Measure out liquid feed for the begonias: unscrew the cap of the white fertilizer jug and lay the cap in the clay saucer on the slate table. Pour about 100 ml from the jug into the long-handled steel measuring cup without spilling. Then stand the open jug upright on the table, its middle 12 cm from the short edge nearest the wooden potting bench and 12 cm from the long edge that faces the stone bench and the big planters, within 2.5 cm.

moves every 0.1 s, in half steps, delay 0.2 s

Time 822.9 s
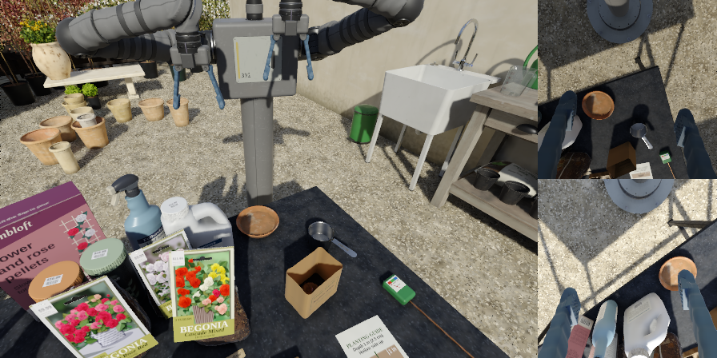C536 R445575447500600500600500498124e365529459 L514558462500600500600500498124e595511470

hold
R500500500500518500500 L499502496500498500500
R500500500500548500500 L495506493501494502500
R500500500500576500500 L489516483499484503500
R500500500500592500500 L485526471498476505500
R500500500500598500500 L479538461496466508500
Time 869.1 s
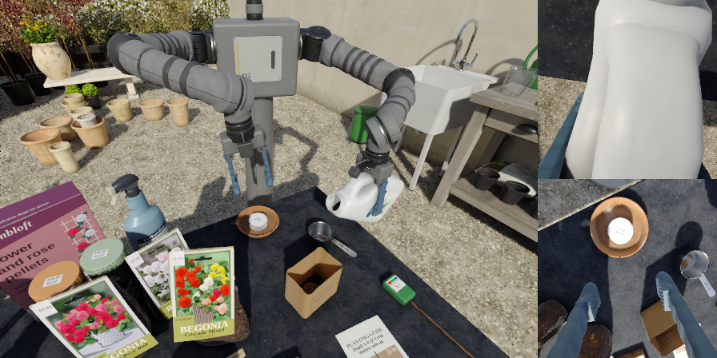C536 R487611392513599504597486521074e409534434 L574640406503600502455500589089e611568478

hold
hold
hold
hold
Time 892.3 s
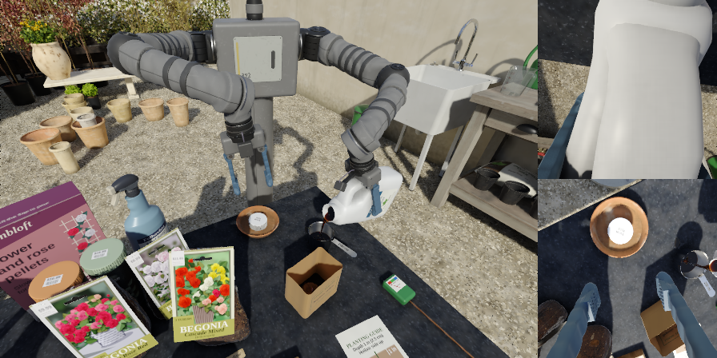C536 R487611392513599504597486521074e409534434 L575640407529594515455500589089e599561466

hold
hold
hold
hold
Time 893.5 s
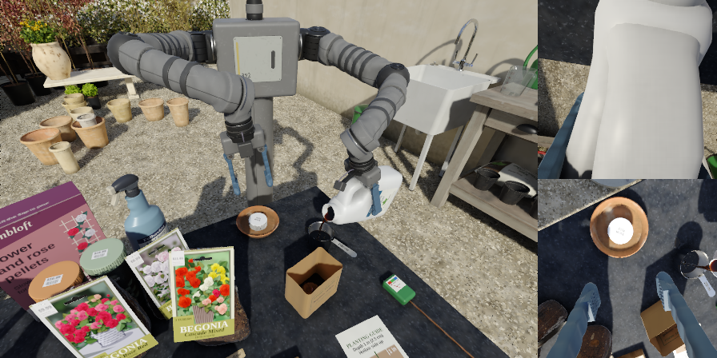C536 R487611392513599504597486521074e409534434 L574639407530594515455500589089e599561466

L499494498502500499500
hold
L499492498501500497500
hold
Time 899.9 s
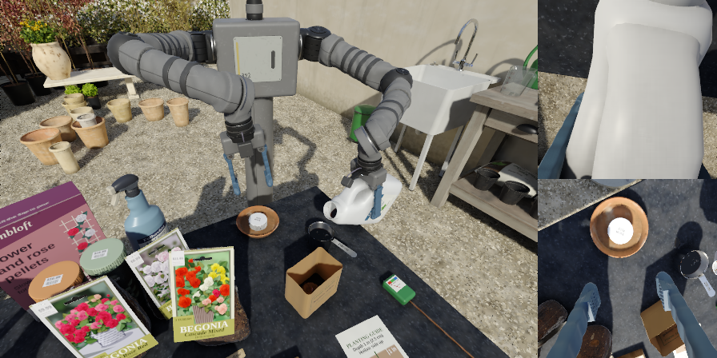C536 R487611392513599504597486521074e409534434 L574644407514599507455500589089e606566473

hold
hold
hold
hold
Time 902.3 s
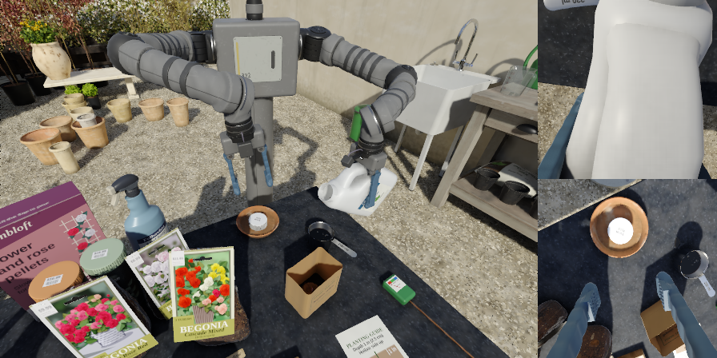C536 R487611392513599504597486521074e409534434 L568634408500600500455500590089e613565480

L440452516483504540500
L440464516483504540500
L440472516483502540500
L439482518483502540500
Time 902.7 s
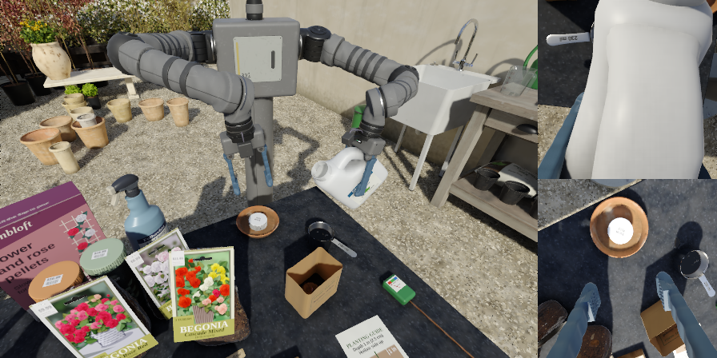C536 R487611392513599504597486521074e409534434 L559625411480598491457499590089e619568487

L440490518482502539500
L440500518482502539500
L440510518482504539500
L440522518483504540500
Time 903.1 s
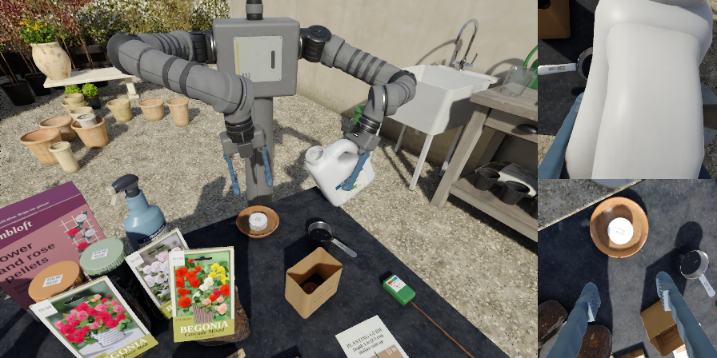C536 R487611392513599504597486521074e409534434 L548621414457589482459499591089e622574495

L440532518483504540500
L440544518482502539500
L444552516482502537500
L450558514485500533500
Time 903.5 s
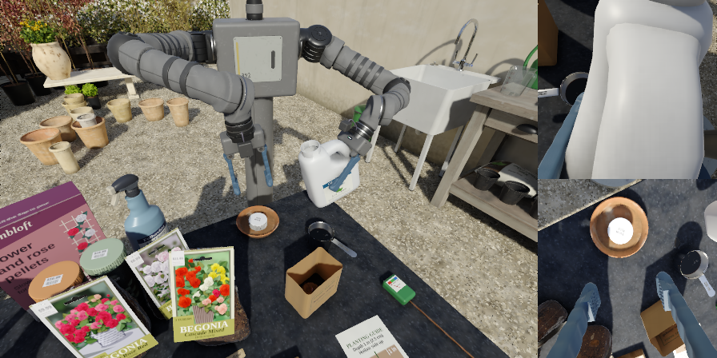C536 R487611392513599504597486521074e409534434 L539624416440576475461499592089e623583503

L456562514488500530500
L464560511489500523500
L472556510492502518500
L479550508494502513500
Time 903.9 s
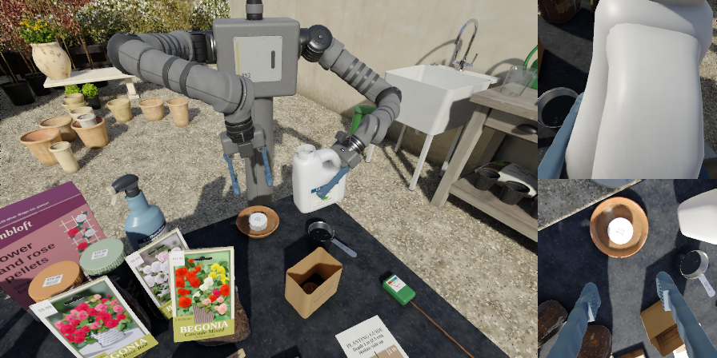C536 R487611392513599504597486521074e409534434 L531632418426561470462499592089e620593511

L487542505496500508500
L494534502
L497526503
L498518501500500500500
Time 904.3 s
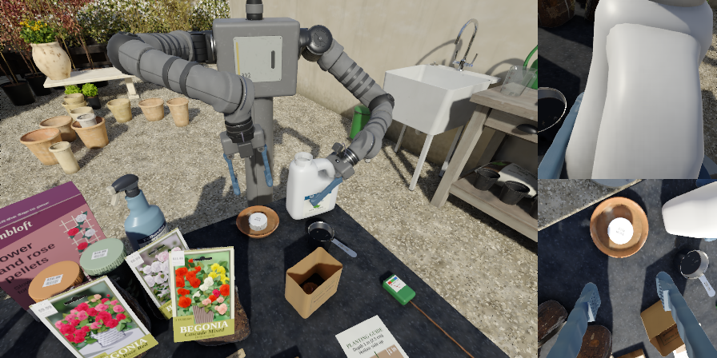C536 R487611392513599504597486521074e409534434 L527641419421552468462500593089e617600514

L501510502
hold
L503502501
hold
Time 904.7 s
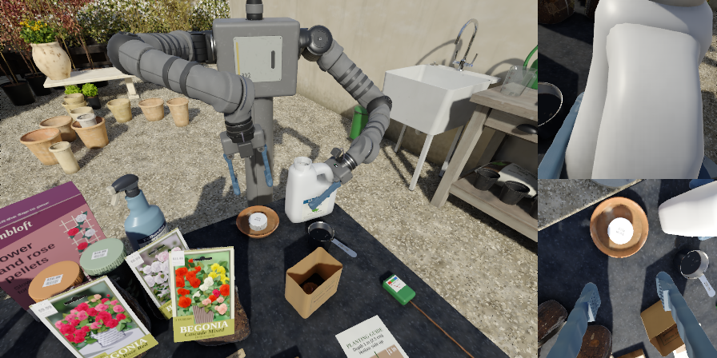C536 R487611392513599504597486521074e409534434 L527644420421552468462500593089e616602515

hold
hold
hold
hold
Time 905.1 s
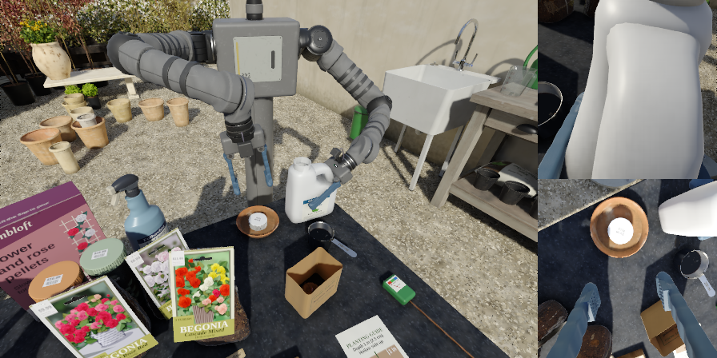C536 R487611392513599504597486521074e409534434 L527645420421553468462500593089e616602515

hold
L500498500500500500500
hold
hold
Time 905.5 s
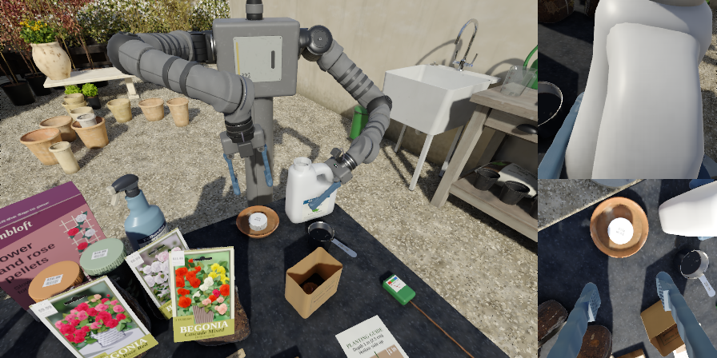C536 R487611392513599504597486521074e409534434 L527645420421552468462500593089e616602515

hold
hold
hold
hold
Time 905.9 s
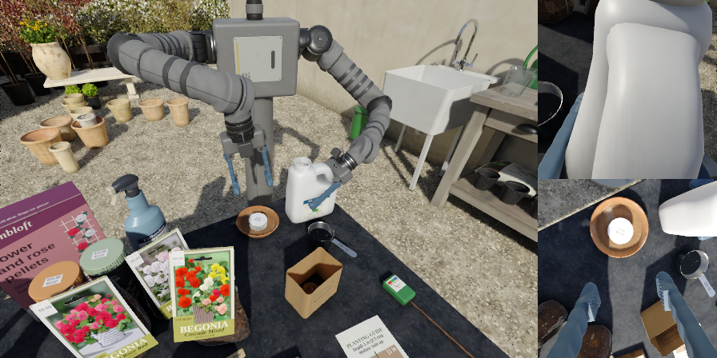C536 R487611392513599504597486521074e409534434 L527645420421552468462500593089e616602515

hold
L500500500500500500535
hold
hold
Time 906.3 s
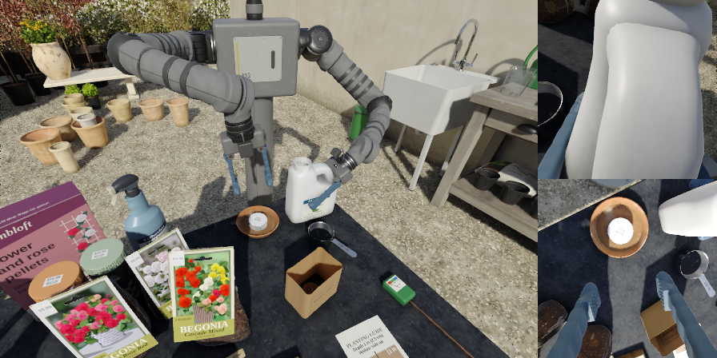C536 R487611392513599504597486521074e409534434 L527645420421552468462500593089e616602515

hold
hold
hold
hold
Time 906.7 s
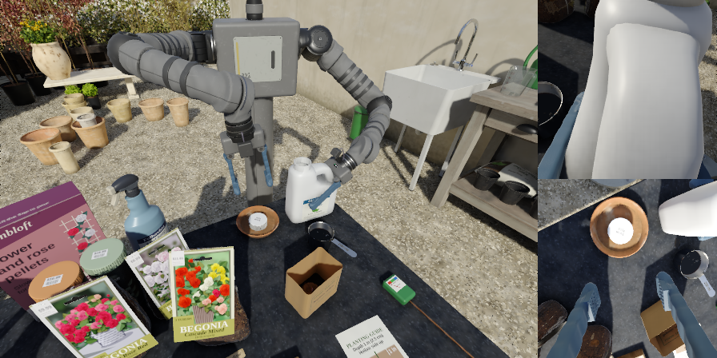C536 R487611392513599504597486521074e409534434 L527644420421552468462500593092e616602515

hold
hold
hold
hold
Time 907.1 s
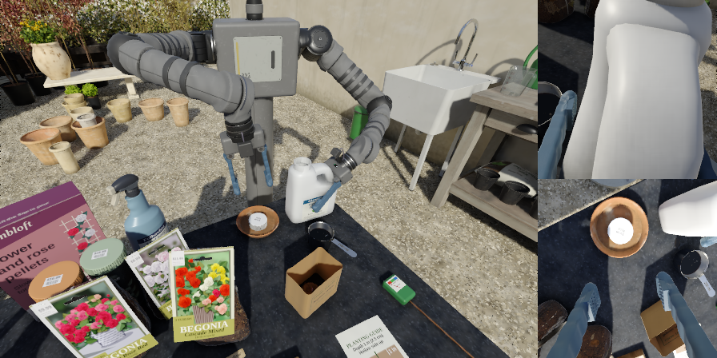C536 R487611392513599504597486521074e409534434 L527644420421552468462500593124e616602515

hold
hold
L505498502
L513492506
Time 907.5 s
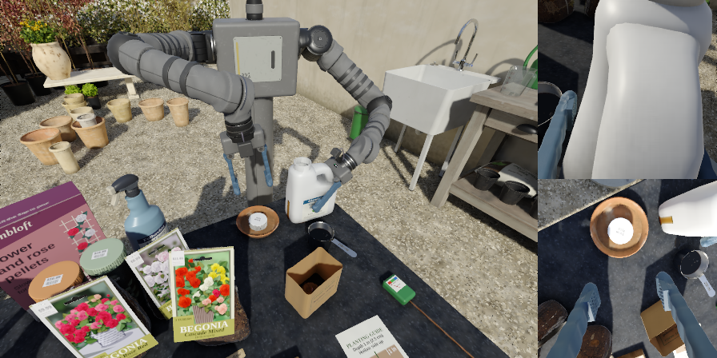C536 R487611392513599504597486521074e409534434 L527644420421552468462500593124e616602515

L530480512
L546466519
L568450528
L583438535
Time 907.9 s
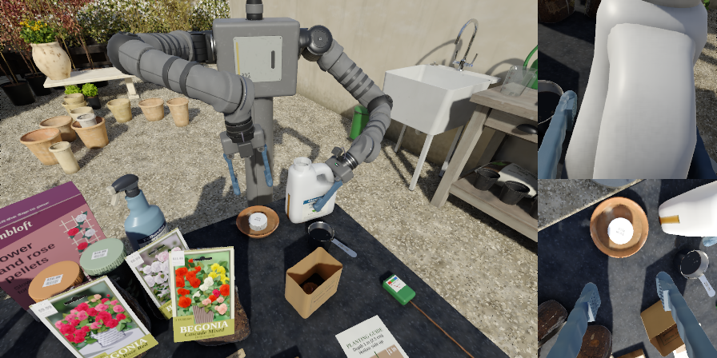C536 R487611392513599504597486521074e409534434 L528644420421552468462500593124e617601516

L598426541
L603420543
L600424540
L590430537501502502500
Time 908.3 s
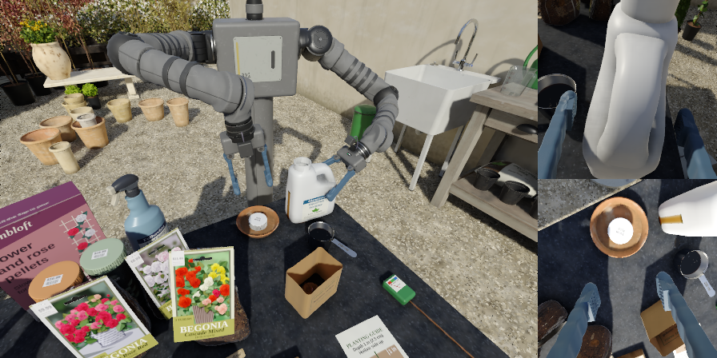C536 R487611392513599504597486521074e409534434 L540635425421553467462500592124e624593523

L571444529
L551460522
L530476512
hold
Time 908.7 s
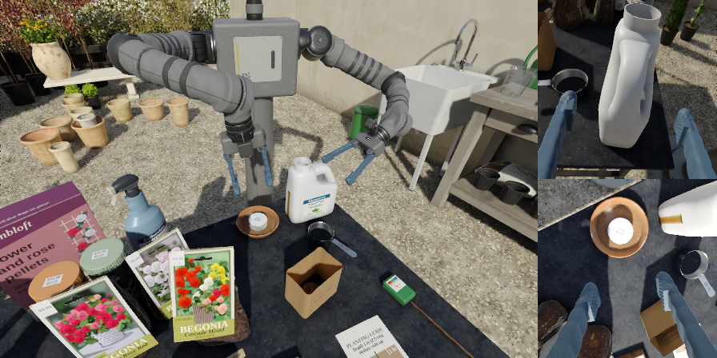C536 R487611392513599504597486521074e409534434 L553625430421553467462500592124e632582531

hold
hold
hold
hold
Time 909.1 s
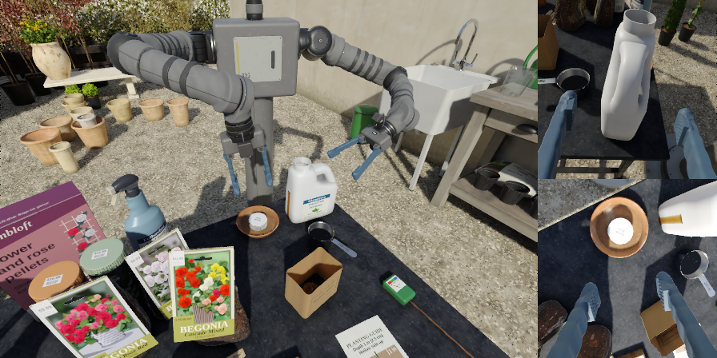C536 R487611392513599504597486521074e409534434 L558621432421552468462500593124e633579533

hold
hold
hold
hold
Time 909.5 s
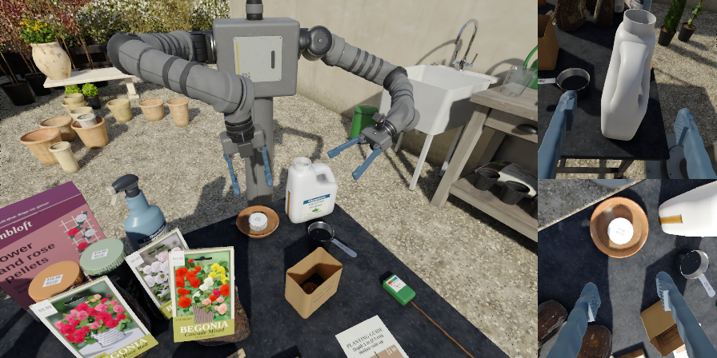C536 R487611392513599504597486521074e409534434 L558621432421552468463500593124e633579533

hold
hold
hold
hold
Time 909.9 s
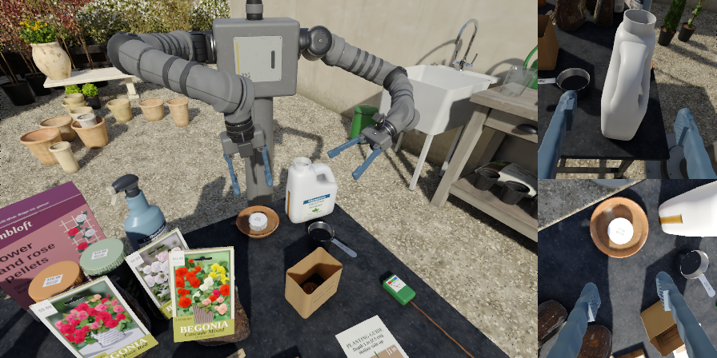C536 R487611392513599504597486521074e409534434 L558621432421552468463500593124e633579533

hold
hold
hold
hold
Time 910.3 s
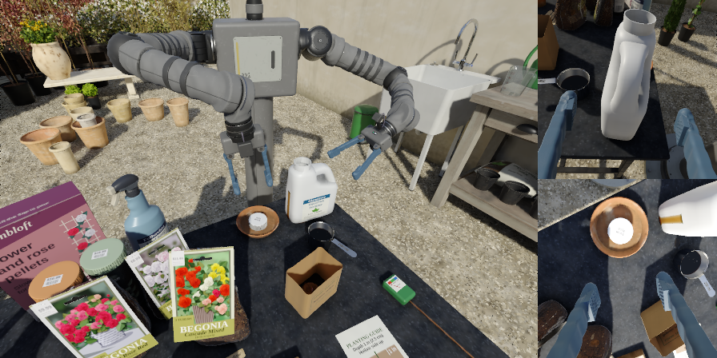C536 R487611392513599504597486521074e409534434 L558621432421552468463500593124e633579533

hold
hold
hold
hold
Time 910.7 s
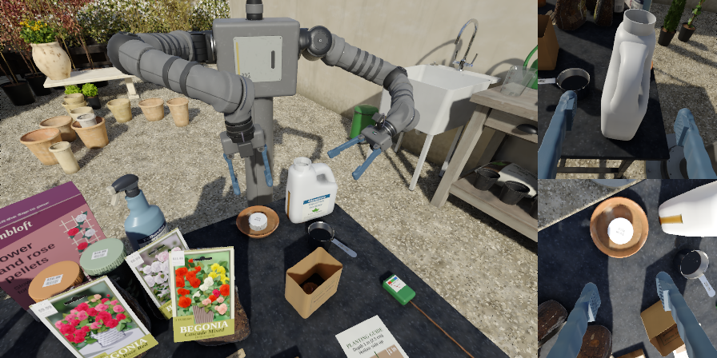C536 R487611392513599504597486521074e409534434 L558621432421552468463500593124e633579533

hold
hold
hold
hold
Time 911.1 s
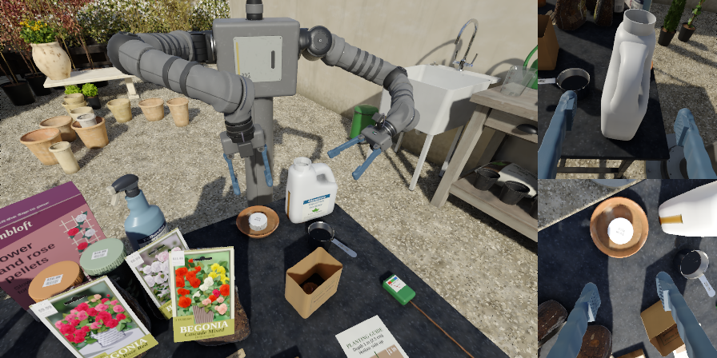C536 R487611392513599504597486521074e409534434 L558621432421552468463500593124e633579533

hold
hold
hold
hold
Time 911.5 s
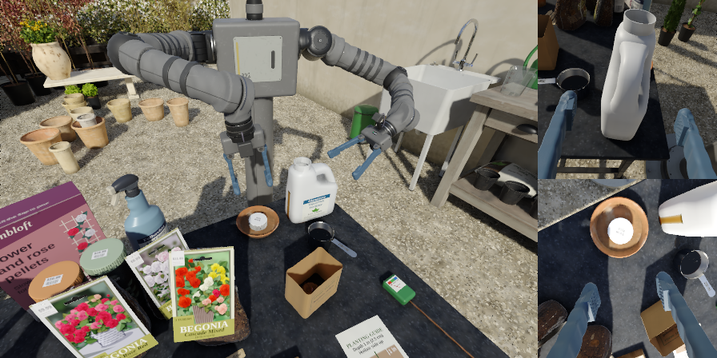C536 R487611392513599504597486521074e409534434 L558621432421552468463500593124e633579533

hold
hold
hold
hold
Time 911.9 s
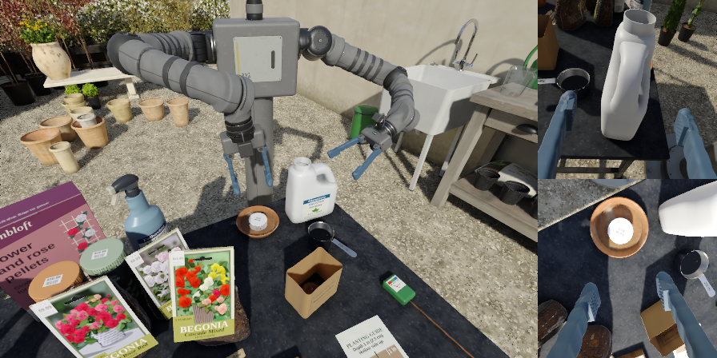C536 R487611392513599504597486521074e409534434 L558621432421552468463500593124e633579533

hold
hold
hold
hold
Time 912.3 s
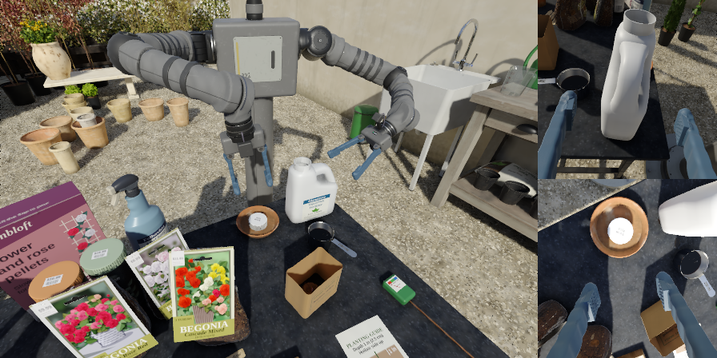C536 R487611392513599504597486521074e409534434 L558621432421552468463500593124e633579533

hold
hold
hold
hold
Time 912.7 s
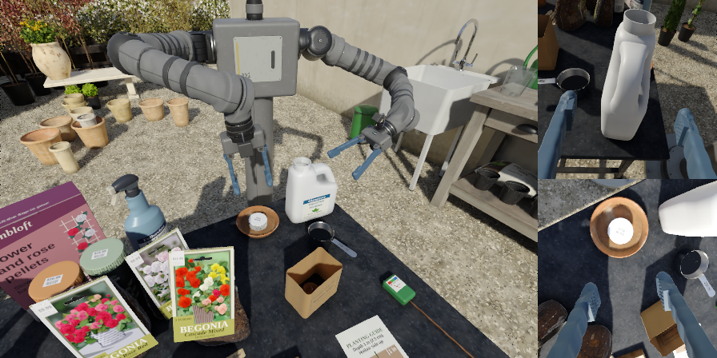C536 R487611392513599504597486521074e409534434 L558621432421552468463500593124e633579533

done
